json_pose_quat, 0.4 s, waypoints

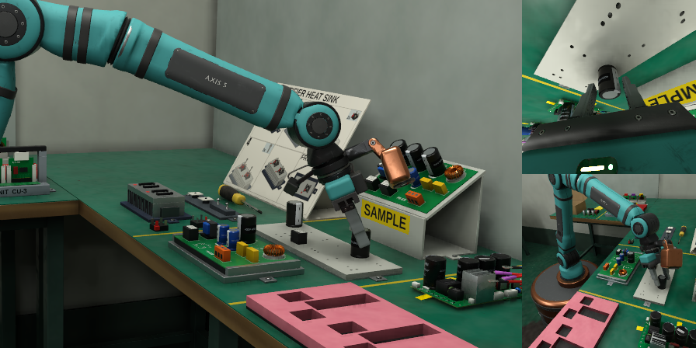R 669 -525 50, 29 -34 -90, 76 65 0, 47. Camera -610 -1416 442, 73 66 -18, 67 -74 4
{"arm": {"position": [0.669, -0.525, 0.050], "rotation": [0.206, 0.409, 0.884, -0.096], "gripper": 0.047}}

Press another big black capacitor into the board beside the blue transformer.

{"arm": {"position": [0.669, -0.525, 0.049], "gripper": 0.007}}
